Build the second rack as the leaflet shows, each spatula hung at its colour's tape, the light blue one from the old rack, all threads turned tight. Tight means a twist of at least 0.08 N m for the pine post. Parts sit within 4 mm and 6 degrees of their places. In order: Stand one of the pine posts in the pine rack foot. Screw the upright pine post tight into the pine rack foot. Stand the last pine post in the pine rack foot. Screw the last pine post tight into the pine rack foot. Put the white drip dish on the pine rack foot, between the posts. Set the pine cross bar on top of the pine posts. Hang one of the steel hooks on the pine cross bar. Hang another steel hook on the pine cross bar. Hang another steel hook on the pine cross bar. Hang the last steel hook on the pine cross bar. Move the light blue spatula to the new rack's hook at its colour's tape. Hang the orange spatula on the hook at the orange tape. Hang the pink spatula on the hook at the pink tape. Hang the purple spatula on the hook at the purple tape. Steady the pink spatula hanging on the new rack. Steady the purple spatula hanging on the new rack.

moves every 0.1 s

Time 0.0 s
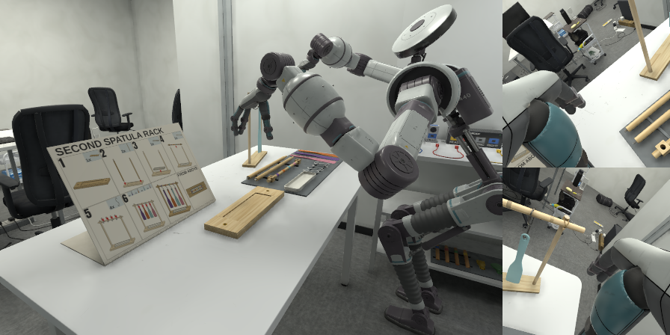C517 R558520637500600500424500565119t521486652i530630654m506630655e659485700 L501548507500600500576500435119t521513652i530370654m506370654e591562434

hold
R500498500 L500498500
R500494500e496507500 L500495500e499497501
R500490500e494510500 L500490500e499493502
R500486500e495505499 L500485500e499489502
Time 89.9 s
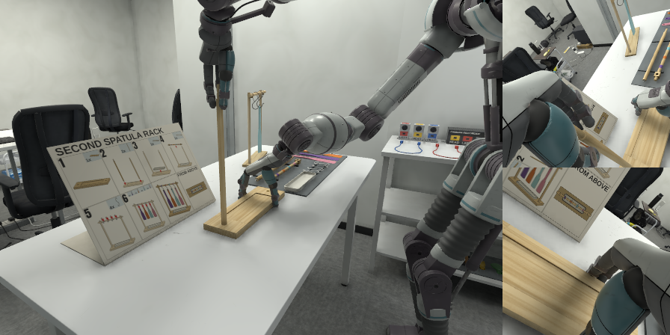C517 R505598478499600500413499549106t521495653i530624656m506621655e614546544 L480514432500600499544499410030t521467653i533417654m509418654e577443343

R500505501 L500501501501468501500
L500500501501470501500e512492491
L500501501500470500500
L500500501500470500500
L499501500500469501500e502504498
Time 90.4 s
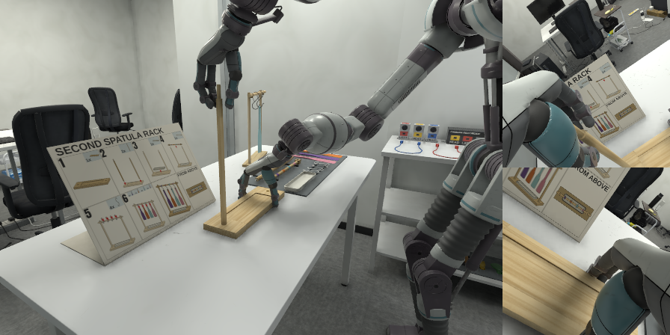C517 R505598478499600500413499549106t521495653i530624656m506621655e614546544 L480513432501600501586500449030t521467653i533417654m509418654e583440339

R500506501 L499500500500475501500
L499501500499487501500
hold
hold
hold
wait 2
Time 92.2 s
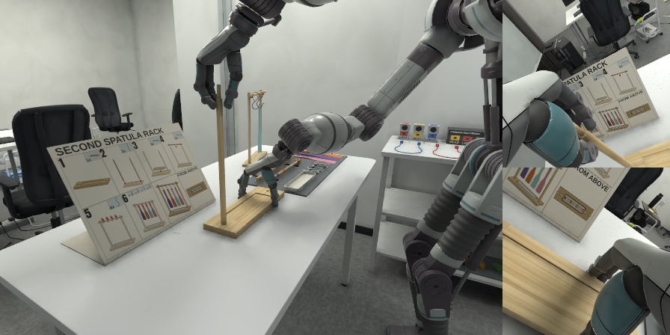C517 R505598478499600500413499549106t521495653i530624656m506621655e614546544 L480513432500600500593500463015t522460653i534423655m509426655e583441339

Lt500496500i500505500m500499499
Lt500495500i500506500
L499501500500503500500i500505500
L499501500500513500500t500498499i500501499m500501500
L499501500501524500500t501492497i499504498m499505499
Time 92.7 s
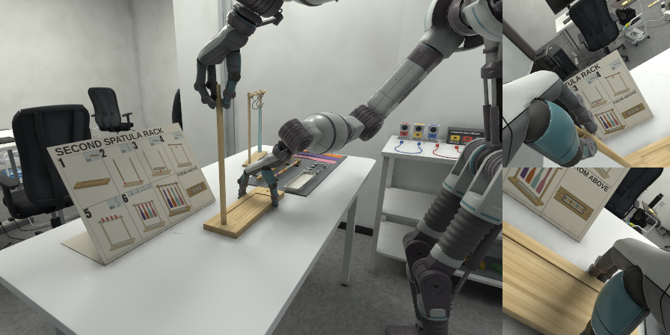C517 R505598479499600500413499549106t521495653i530624656m506621655e614546544 L480513432500600500587500450008t522455653i534428654m509425654e583442338

L499500499501530500500t501486495i499506497m499508497
L499500499500531500500t502481493i498509497m499510496
L498500500500530500500t501480492i498510496m500510495
L498499501501531500500t501480492i498510496m500511495
L498499500501534499500i498510497
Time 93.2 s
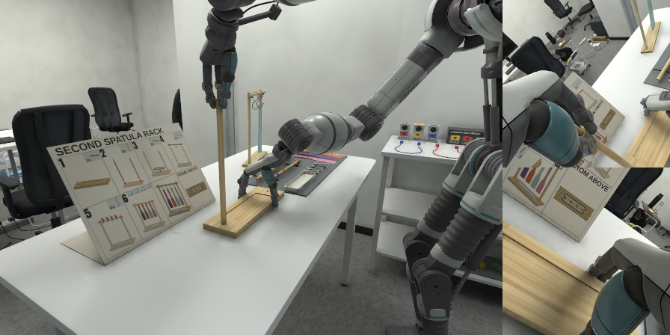C517 R505598478499600500413499549106t521495653i530624656m506621655e614546544 L480514431499600500546501411003t523452652i533430653m509427654e581445340

L498499500500536499500i498509497
L498499501500539500500t500481493
R501505501 L498499501500543500500t500482493i498508497
L498500501499547499500
L498500502499550499500t500484494i499507497m500510496e462502545
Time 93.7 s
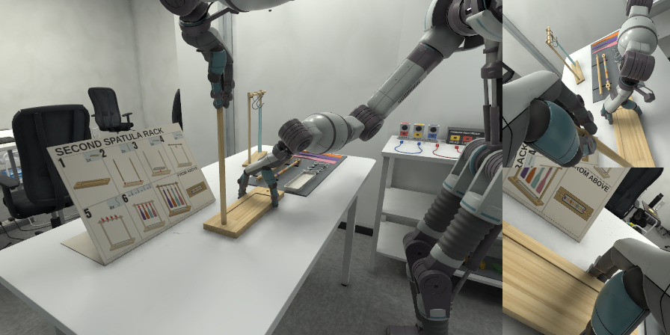C517 R505598478499600500413499549106t521495653i530624656m506621655e614546544 L479514431499600501468501405003t523452652i533431654m509427654e567450353

Ri501493502m499492501 L498500502499551500500
L499500502498551500500t499484494e465495550
L499500502498547499500t499485494i498506498m499509496e471491547
L499500502498539499500i498505498
L500501501497526500500
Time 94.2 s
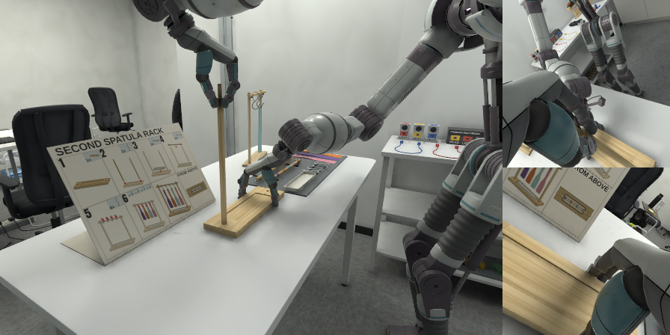C517 R505598479499600500413499549106t521495653i530624656m505621655e614546544 L479514432500600502409501459003t522453652i533431653m508428654e551448376

L500500500497512500500
L500500500
Lt499483494i499506498m500509496
L500500500499500500500
hold
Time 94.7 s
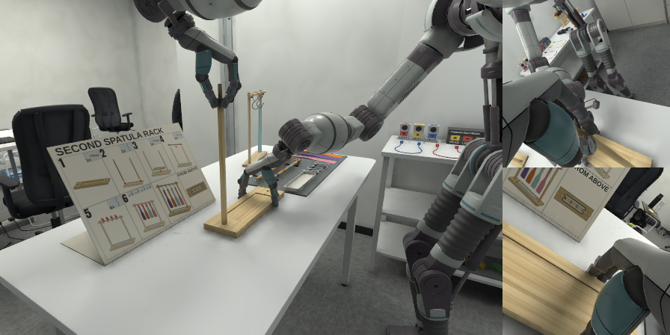C517 R505598478499600500413499549106t521495653i530624656m505621655e614546545 L479514432500600501407500464003t522453652i533431653m508428654e550448378

hold
Lt499491497i499503499m500505498
Lt500500499i499500500m500501500
L499500501499499500500t500501500i500499500m500499500
L499500501499497500500
L500500500499488500500t500499500i500499500m500498500
L500500500499478500500t500499500i500499500e509498483
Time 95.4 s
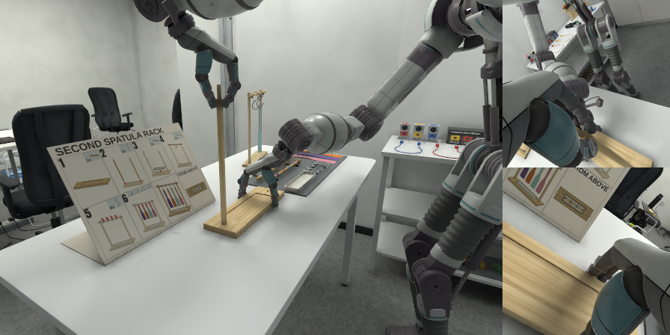C517 R505598479499600500413499549106t521495653i530624656m505621655e614546544 L479514432500600500412500453009t523457653i533429654m508426654e551448377

L500500499500467500500t499503499i500495500m500495500
L500500499500460500500t499509499i500488500m500492500
L501501498500456500500t499511500i500488501e527500459
L501501499501455500500t499507501i500493501
L500500500501456500500i500499501e533497459
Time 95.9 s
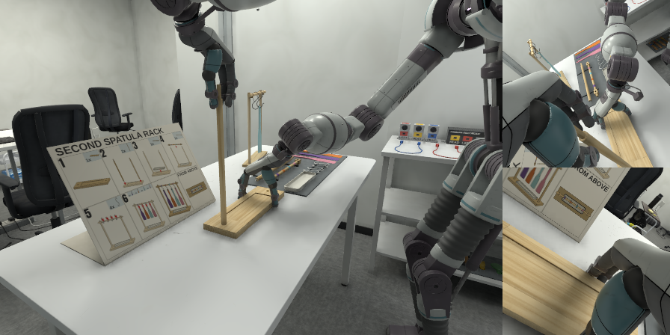C517 R505598479499600500413499549106t521496653i530624656m505621655e614546544 L479513432500600499469499405030t521467653i534417655m508418654e562448359

R501506500 L500501500501457500500
L500500501501463501500
L500501500501471501500e523496477
L500501500501484501500
Lm501500500
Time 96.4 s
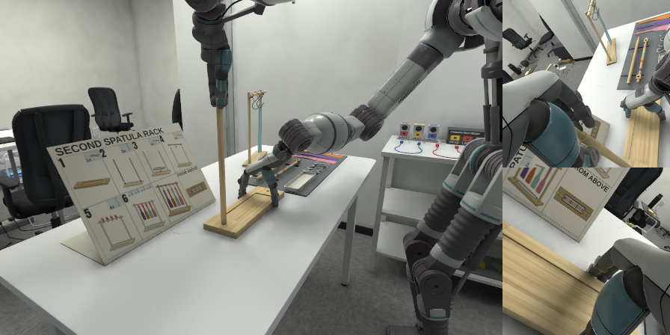C517 R505598479499600500413499549106t521496653i530624655m505621655e614546544 L480513432500600500519500402029t521467653i533418655m508418654e574446346

L499502500501499500500
hold
Lt500498500i500503500m500501500
Lt500495500i500506500m500504500
R500505501t502519502i499492502m500492500 Lt500495500i500506500m500504500
